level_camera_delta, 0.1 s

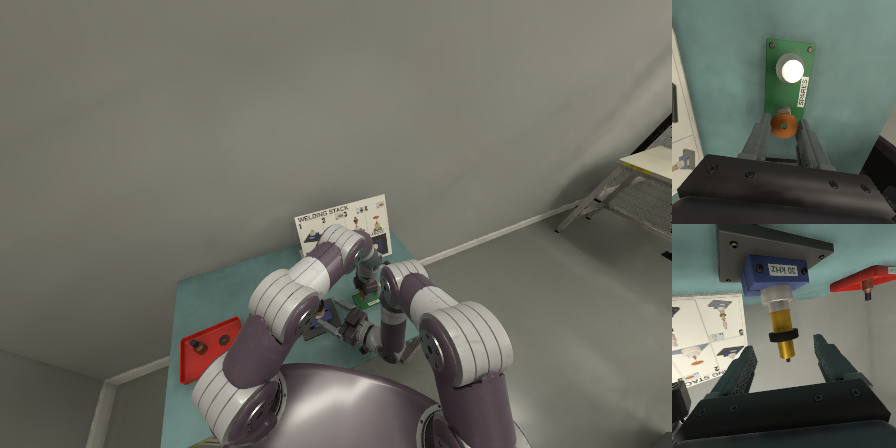R -20 750 330, -79 25 56, -58 0 -82, 80. L 111 817 438, 0 100 0, 30 0 -95, 37. Base. Camera 886, 0 70 71, 100 0 0

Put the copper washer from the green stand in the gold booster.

R500500500500500500500 L500496500500500500464 B500500500
